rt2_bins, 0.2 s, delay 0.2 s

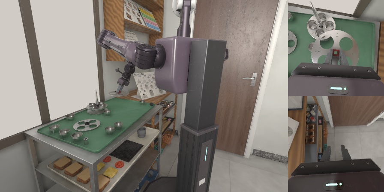R 496 -519 170, 28 -41 -87, -82 -57 0, 34. L 566 175 175, 39 29 -87, 60 -80 0, 20. Base. Camera -561 601 464, 83 -49 -27, -51 -86 1

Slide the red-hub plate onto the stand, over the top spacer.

0 128 128 128 128 128 128 177 141 160 144 128 129 131 222 128 128 128
